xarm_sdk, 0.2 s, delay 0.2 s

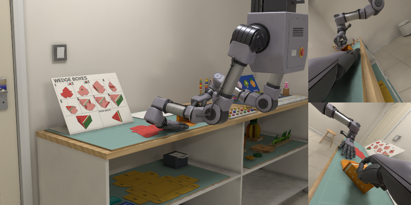R 489 -99 846, 12 27 -96, 38 87 30, 0, tips 33 78 94, 26 108 123, 5 40 64, -11 37 59, -27 36 54. L 459 131 761, 0 -36 -93, 0 93 -36, 30, tips 56 -104 74, 30 -143 97, 5 -154 101, -20 -145 98, -44 -122 85. Base. Camera -736 1781 1297, 62 -77 -17, -78 -63 0
right.set_servo_cartesian([489.4, -99.1, 846.1, 162.8, -0.2, 156.3])
right.set_gripper_position(0)
right.move_thumb(32.6, 77.9, 94.3)
right.move_index(26.2, 107.8, 122.6)
right.move_middle(5.0, 40.0, 63.7)
right.move_ring(-11.2, 37.0, 59.0)
right.move_little(-26.8, 36.0, 54.5)
left.set_servo_cartesian([458.7, 130.9, 760.9, -159.0, -0.1, -179.8])
left.set_gripper_position(264)
left.move_thumb(55.8, -103.7, 74.4)
left.move_index(30.3, -143.2, 96.8)
left.move_middle(5.0, -153.8, 101.3)
left.move_ring(-20.1, -144.9, 97.8)
left.move_little(-44.2, -121.8, 84.9)
base.move(0.0, 0.0, 0.0)

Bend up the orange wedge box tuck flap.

right.set_servo_cartesian([503.8, -95.5, 858.6, 164.0, 0.0, 155.7])
right.move_thumb(33.0, 78.0, 94.9)
right.move_index(25.2, 96.8, 124.9)
right.move_middle(5.0, 40.0, 63.6)
right.move_ring(-11.0, 37.1, 58.9)
right.move_little(-26.7, 35.8, 54.6)
left.set_servo_cartesian([458.1, 131.4, 760.6, -159.1, -0.1, -179.8])
left.set_gripper_position(265)
left.move_thumb(55.7, -103.7, 74.3)
left.move_index(29.7, -142.7, 97.5)
left.move_middle(5.0, -154.0, 101.5)
left.move_ring(-20.1, -144.9, 97.4)
left.move_little(-44.4, -122.3, 84.2)
